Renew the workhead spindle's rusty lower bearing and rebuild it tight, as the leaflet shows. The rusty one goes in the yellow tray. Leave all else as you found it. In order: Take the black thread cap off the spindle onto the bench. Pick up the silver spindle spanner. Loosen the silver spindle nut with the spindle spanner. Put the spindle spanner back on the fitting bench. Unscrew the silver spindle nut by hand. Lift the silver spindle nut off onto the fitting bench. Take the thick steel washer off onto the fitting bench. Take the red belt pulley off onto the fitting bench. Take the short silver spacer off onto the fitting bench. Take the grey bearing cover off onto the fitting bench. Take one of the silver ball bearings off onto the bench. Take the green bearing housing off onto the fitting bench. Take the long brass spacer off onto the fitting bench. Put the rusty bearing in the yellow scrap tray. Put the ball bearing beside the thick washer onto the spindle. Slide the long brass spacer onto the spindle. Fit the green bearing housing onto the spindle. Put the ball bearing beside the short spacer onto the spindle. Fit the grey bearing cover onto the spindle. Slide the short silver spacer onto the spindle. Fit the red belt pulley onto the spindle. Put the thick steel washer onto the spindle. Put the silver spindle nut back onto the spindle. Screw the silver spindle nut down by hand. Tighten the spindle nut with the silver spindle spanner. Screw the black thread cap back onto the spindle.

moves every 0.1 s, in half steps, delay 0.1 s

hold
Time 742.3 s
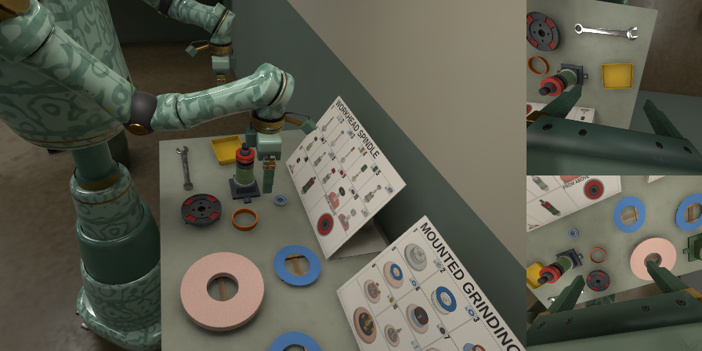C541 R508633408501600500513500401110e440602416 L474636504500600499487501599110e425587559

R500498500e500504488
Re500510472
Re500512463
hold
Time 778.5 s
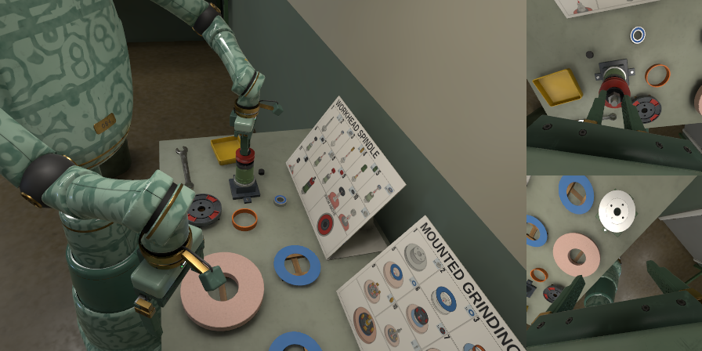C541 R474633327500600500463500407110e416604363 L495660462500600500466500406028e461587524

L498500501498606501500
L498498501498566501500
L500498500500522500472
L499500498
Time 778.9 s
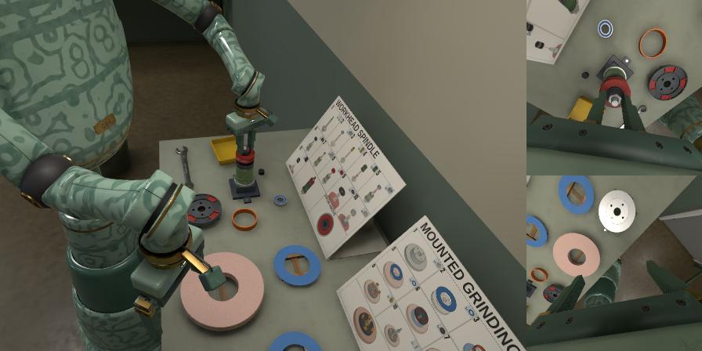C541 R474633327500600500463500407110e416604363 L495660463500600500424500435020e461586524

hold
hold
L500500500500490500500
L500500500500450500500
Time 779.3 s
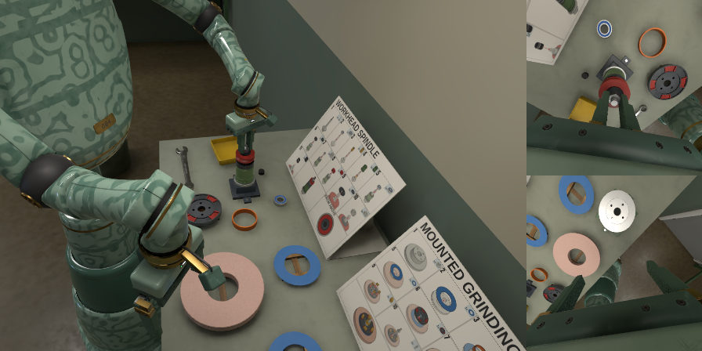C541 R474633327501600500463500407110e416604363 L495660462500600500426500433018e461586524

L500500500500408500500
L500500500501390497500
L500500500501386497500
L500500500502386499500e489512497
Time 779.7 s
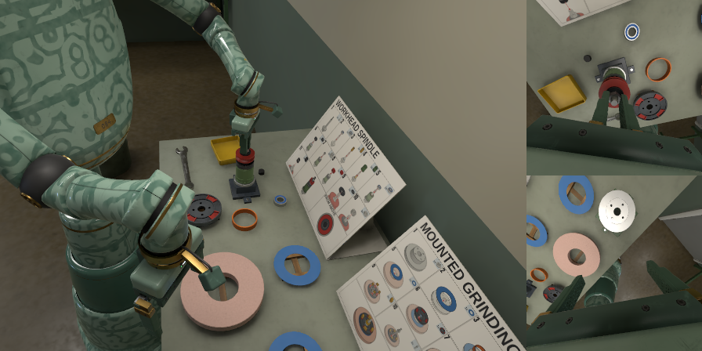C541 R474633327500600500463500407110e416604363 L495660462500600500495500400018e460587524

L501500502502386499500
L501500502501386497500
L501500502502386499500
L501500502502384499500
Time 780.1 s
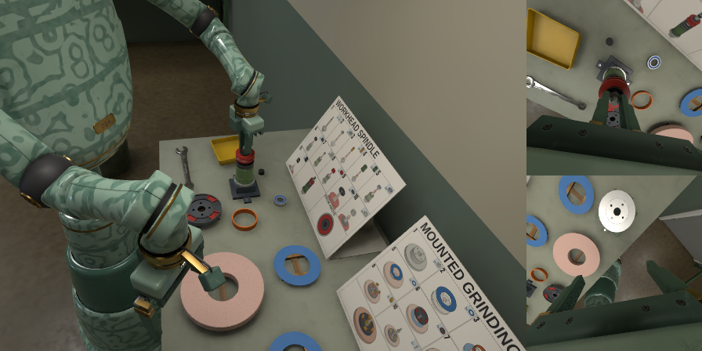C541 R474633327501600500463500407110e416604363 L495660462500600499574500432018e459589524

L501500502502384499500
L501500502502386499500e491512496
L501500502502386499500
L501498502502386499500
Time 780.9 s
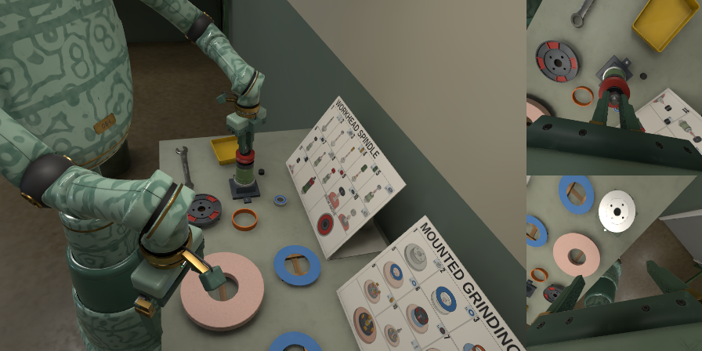C541 R474633327501600500463500407110e416604363 L495659462500600499552501585018e455594522

L498498501502384499500
L500498500502384499500
L500498500502386499500e488516491
L500498500501386497500
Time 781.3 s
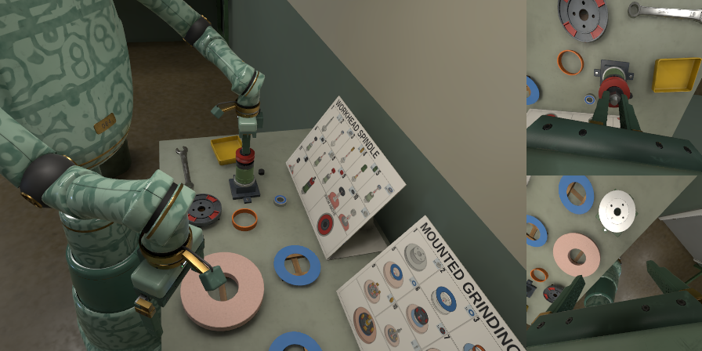C541 R474633327500600500463500407110e416604363 L495659462500600500467500594018e453596521

L500498500501386497500
L500498500502386499500
L500498500502394499500
L500498500501434497500
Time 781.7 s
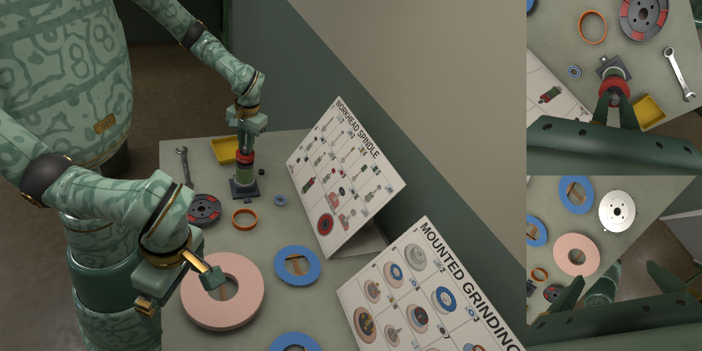C541 R474633327500600500463500407110e416604363 L495659463500600500407500537018e450599520

hold
L502498499500496500500
hold
hold
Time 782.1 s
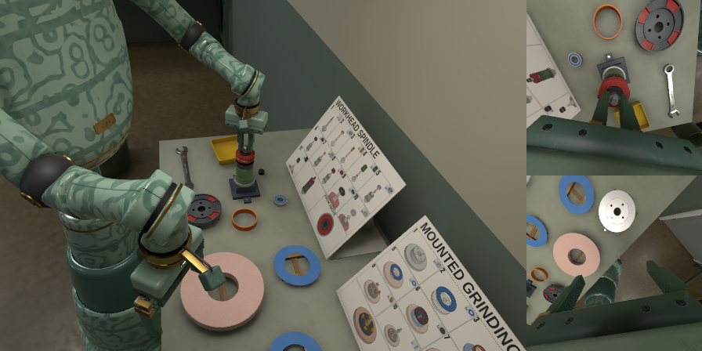C541 R474633327501600500463500407110e416604363 L495659463500600500404500527018e450599519

L502498499500502500510
hold
L499500498
hold
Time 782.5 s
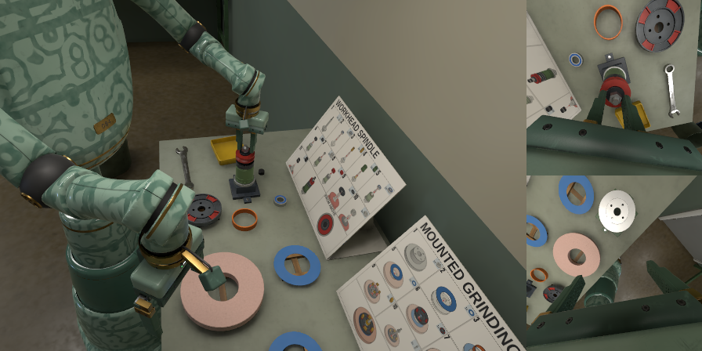C541 R474633327500600500463500407110e416604363 L496659462500600500404500527028e450599519

L498500501500508500500
L498498501500548500500
L500498500500592500500e505494504
L500500500500610500500
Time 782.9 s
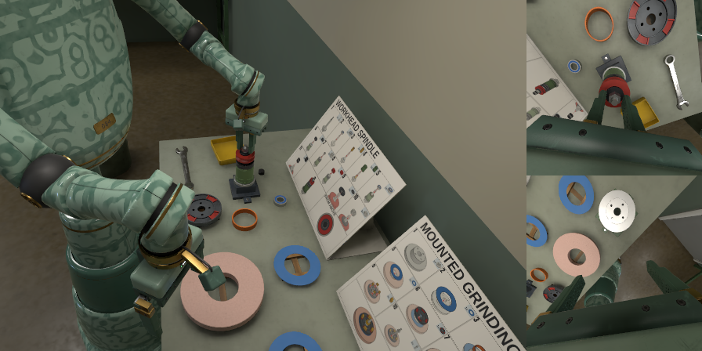C541 R474633327501600500463500407110e416604363 L495659462500600500420500560028e451598520

L498500501500612500500
L498500501501612502500
L500500500499614503500
L500498500499614503500
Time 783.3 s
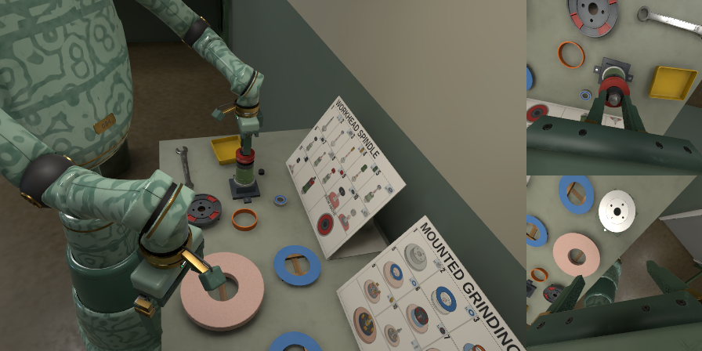C541 R474633327500600500463500407110e416604363 L495659462500600500494500600028e454595522

L497498499500612500500
L498500501500612500500e505492504
L500500500499614503500
L499500498499614503500
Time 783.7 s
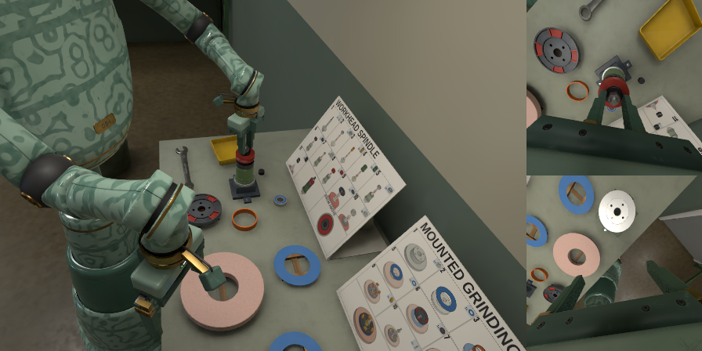C541 R474633327501600500463500407110e416604363 L495659462500600500573500569028e455593523

L500498500500612500500
L498498501500612500500
L498498501501614502500
L500500500500614500500e505496501
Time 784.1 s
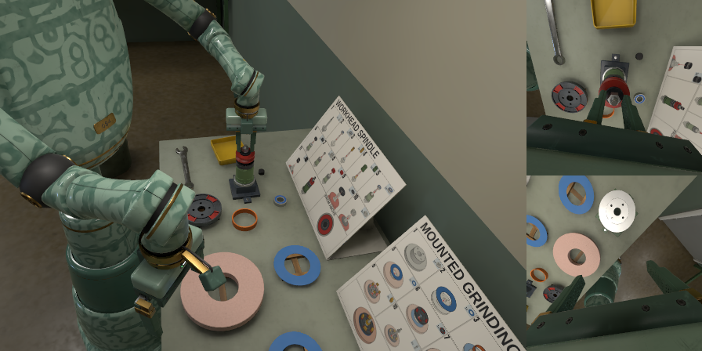C541 R474633327500600500463500407110e416604363 L495659462500600500599500488028e458590523

L500500500498614501500
L500498500499612503500
L500498500500612500500
L498500501500614500500
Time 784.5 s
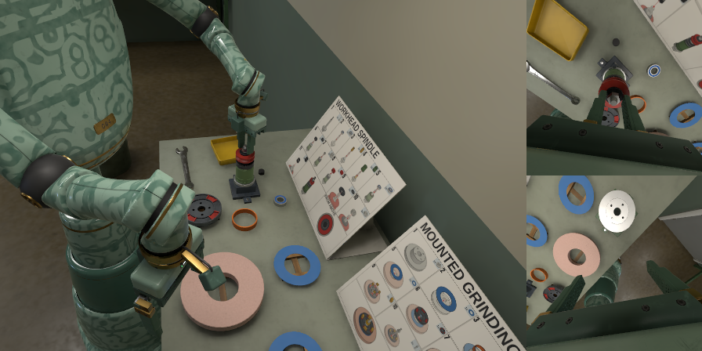C541 R474633327500600500463500407110e416604363 L495659462500600500555500417028e459589524

L498500501500614500500
L498500501499612503500e503496501
L498500501499612503500
L500498500498614501500
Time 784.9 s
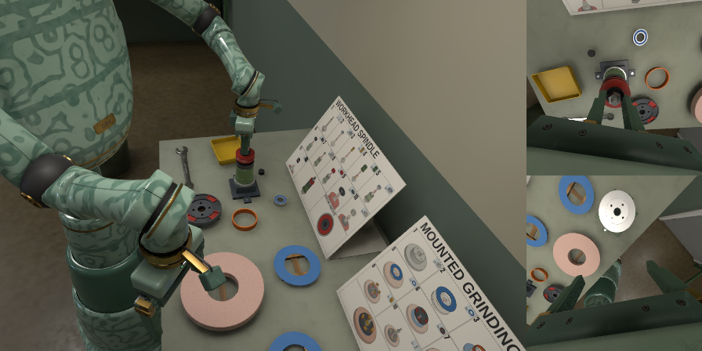C541 R474633327501600500463500407110e416604363 L495659462499600500471500404028e460587524

L500498500500606500500
L500500500500564500500
L500500500500522500472
hold
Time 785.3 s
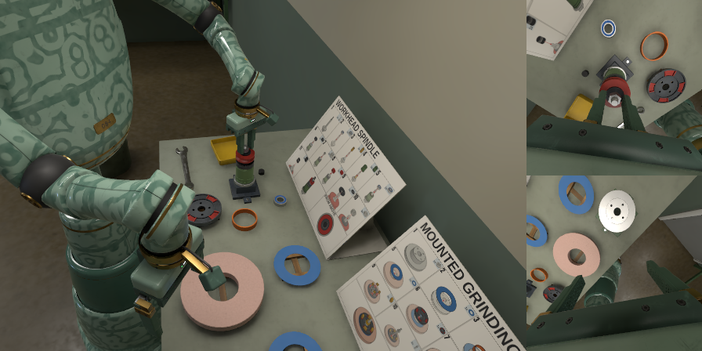C541 R474633327500600500463500407110e416604363 L495659462500600500428500431020e461586524

hold
L500498500
L500498500500490500500
L500498500500450500500
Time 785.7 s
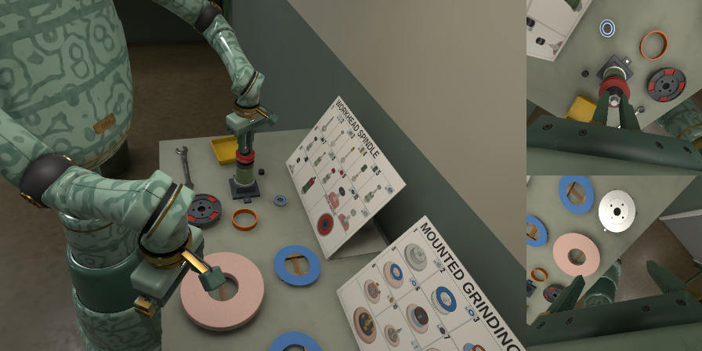C541 R474633327500600500463500407110e416604363 L495659462500600500430500429018e461586524

L500498500499408498500
L500498500499392498500
L500498500502388499500e490510499
L500498500502386499500
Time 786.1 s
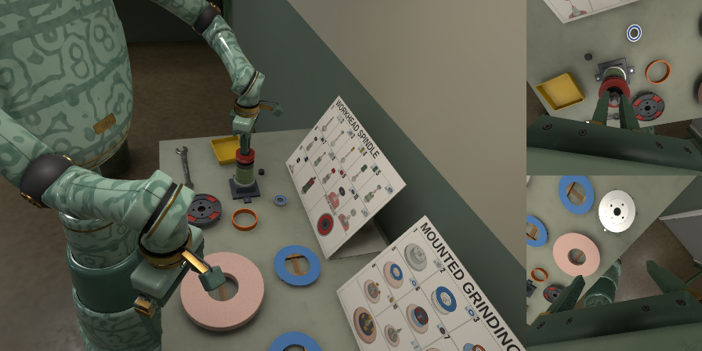C541 R474633327501600500463500407110e416604363 L495659462499600500500500400018e460588524

L500498500501386497500
L501498502501388497500
L501498502502388499500
L501498502502388499500
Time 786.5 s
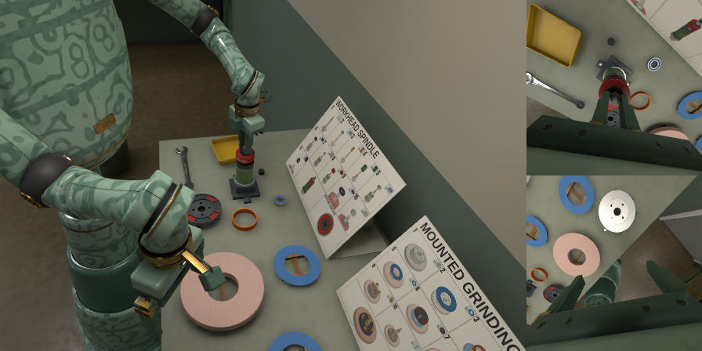C541 R474633327500600500463500407110e416604363 L495659462500600499577500436018e459589524

L501498502502386499500e491512496
L501498502502386499500
L501498502502388499500
L501498502502388499500
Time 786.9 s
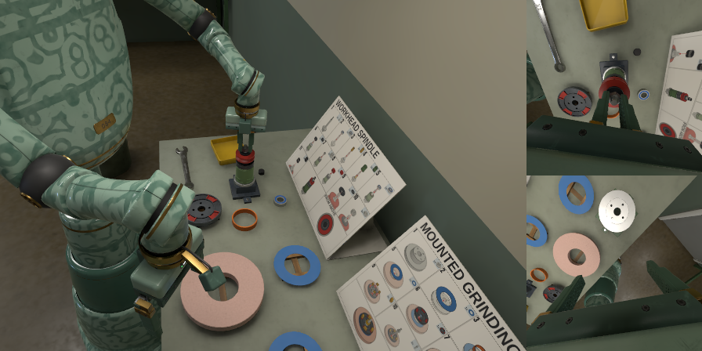C541 R474633327500600500463500407110e416604363 L495659462500600499599500517018e457591523

L501498502502386499500
L500498500502386499500e490514494
L500498500502388499500
L500498500502388499500
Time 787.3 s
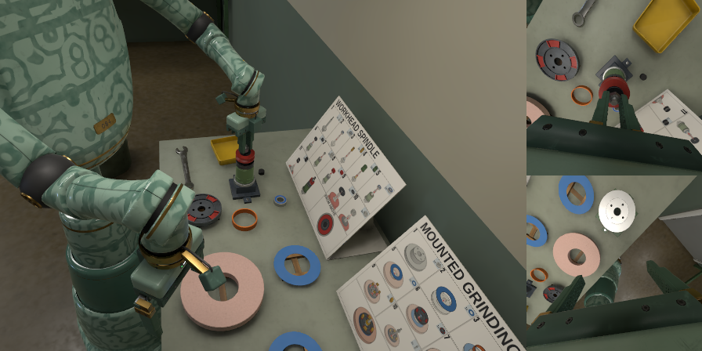C541 R474633327500600500463500407110e416604363 L495659462500600499550501586018e455594522

L500498500502386499500
L500498500502386499500
L500498500502388499500e486514492
L500498500501388497500
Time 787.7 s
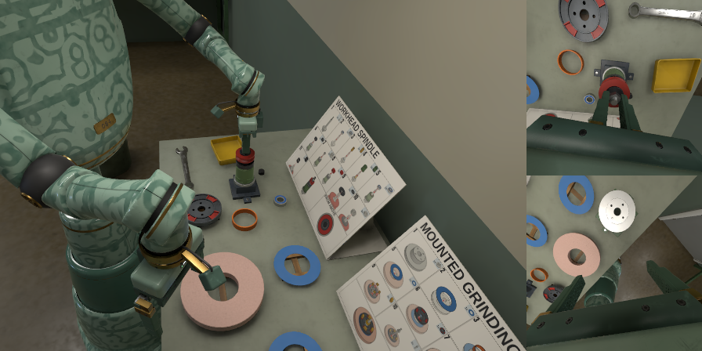C541 R474633327501600500463500407110e416604363 L495659462500600500466500594018e453596521

L500498500501386497500
L500498500502386499500
L500498500502394499500
L500498500502436499500
